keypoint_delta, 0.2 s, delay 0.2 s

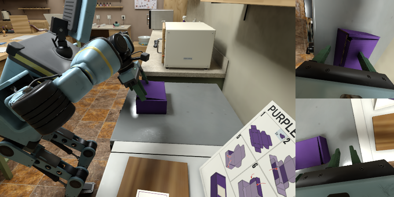R -18 325 626, 47 88 -3, -5 0 -100, 30. L -49 413 919, 45 89 -3, 89 -45 -5, 86. Base. Camera 491, 0 48 88, 100 0 0

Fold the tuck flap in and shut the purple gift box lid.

R500500500 L502516500491508501497499501 B500500500
